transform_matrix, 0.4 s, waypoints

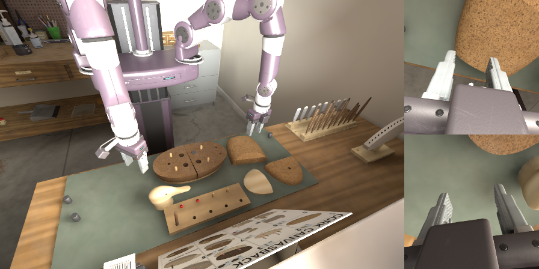R 398 -121 122, 0 0 -100, 75 66 0, 60. L 348 409 98, 0 -1 -100, 12 -99 1, 44. Base. Camera 874 -76 644, -70 30 -65, 36 93 4
right matrix: -0.665 0.747 -0.001 0.398 0.747 0.665 0.002 -0.121 0.002 0.000 -1.000 0.122; gripper: 0.060
left matrix: 0.993 0.115 -0.004 0.348 0.115 -0.993 -0.007 0.409 -0.005 0.007 -1.000 0.098; gripper: 0.044
base: 0.000 0.000 0.000

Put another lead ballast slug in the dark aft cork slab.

right matrix: -0.665 0.747 -0.002 0.398 0.747 0.665 0.001 -0.122 0.002 -0.001 -1.000 0.122
left matrix: 0.868 0.496 0.000 0.343 0.496 -0.868 -0.001 0.539 -0.001 0.000 -1.000 0.089
